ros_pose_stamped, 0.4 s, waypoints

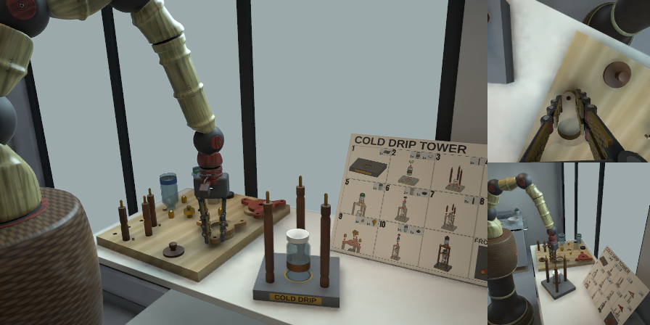R 535 -58 865, 0 1 -100, -66 75 0, 27. Base. Camera -122 -916 1403, 64 71 -29, 73 -68 -4
pose: {position: {x: 0.5350, y: -0.0579, z: 0.8647}, orientation: {x: -0.351, y: 0.936, z: 0.003, w: 0.001}}
gripper: {position: 0.0273}
base: {forward: 0.0000, left: 0.0000, turn_left: 0.000}

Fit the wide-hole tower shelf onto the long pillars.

pose: {position: {x: 0.5074, y: -0.1167, z: 0.9929}, orientation: {x: -0.183, y: 0.983, z: 0.000, w: 0.000}}
gripper: {position: 0.0151}
base: {forward: 0.0002, left: 0.0000, turn_left: 0.000}
